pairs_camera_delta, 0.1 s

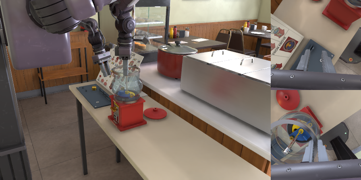R -44 -80 1030, -1 92 39, -3 39 -92, 8. L -162 -92 1322, 29 94 20, -50 33 -80, 27. Base. Camera 618, 1 -92 -39

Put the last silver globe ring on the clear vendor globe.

R: position x=+1 y=+3 z=+3 rotation rx=-0.6 ry=-0.1 rz=+0.1 grip=-8 | L: position x=+1 y=+0 z=+0 | base forward=+0 left=+0 turn_left=+0.0
